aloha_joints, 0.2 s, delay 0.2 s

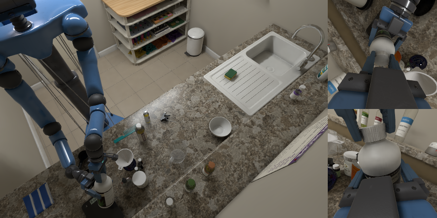R joints 2 24 67 89 -31 -117, 776 -127 167, 87 49 1, 42 -77 48, 89. L joints -23 56 60 10 -88 -111, 736 -99 248, 36 -34 -87, -60 63 -49, 41. Torso joints 761. Base. Camera 1105 78 1215, -43 28 -86, 60 80 -4
[-0.395, 0.974, 1.049, 0.171, -1.534, -1.941, 0.43, 0.038, 0.421, 1.174, 1.552, -0.546, -2.046, 0.94, 0.761, 0.000, 0.000, 0.000]

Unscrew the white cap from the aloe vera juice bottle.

[-0.396, 0.971, 1.057, 0.173, -1.544, -1.041, 0.37, 0.030, 0.413, 1.183, 1.577, -0.510, -2.058, 0.88, 0.761, 0.000, 0.000, 0.000]
